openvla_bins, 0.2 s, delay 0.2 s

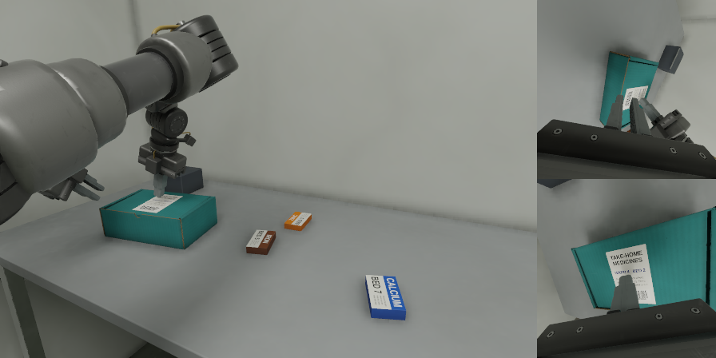R -287 33 929, -24 84 49, 89 39 -23, 0. L -395 29 807, 28 46 84, 23 -88 41, 13. Base. Camera 403, -4 -96 -29

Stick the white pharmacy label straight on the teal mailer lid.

128 126 127 128 128 128 0 128 128 128 128 128 128 30 128 128 128
